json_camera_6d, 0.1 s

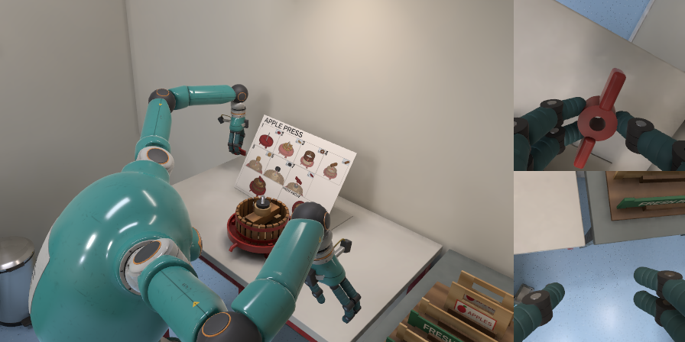R 167 289 939, 28 83 48, 65 20 -73, 59, tips 0 -39 145, 12 37 146, -12 38 146. L -78 -90 1771, -4 87 49, 34 -45 82, 21, tips 0 19 145, 12 -19 146, -12 -18 146. Base. Camera 882, 4 -87 -49
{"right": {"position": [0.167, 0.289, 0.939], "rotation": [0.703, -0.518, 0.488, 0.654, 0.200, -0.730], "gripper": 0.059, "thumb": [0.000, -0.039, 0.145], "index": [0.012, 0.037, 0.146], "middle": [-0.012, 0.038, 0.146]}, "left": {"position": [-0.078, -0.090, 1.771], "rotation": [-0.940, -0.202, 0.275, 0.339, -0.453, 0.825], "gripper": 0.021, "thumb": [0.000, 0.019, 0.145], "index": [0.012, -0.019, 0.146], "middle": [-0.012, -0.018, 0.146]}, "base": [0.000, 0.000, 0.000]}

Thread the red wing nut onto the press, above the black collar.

{"right": {"position": [0.167, 0.289, 0.939], "rotation": [0.703, -0.518, 0.488, 0.654, 0.200, -0.730], "gripper": 0.060, "thumb": [0.000, -0.039, 0.145], "index": [0.012, 0.038, 0.146], "middle": [-0.012, 0.038, 0.147]}, "left": {"position": [-0.105, -0.095, 1.719], "rotation": [-0.968, -0.158, 0.195, 0.247, -0.470, 0.848], "gripper": 0.006, "thumb": [0.000, 0.000, 0.137], "index": [0.012, -0.003, 0.140], "middle": [-0.012, -0.004, 0.141]}, "base": [0.000, 0.000, 0.000]}
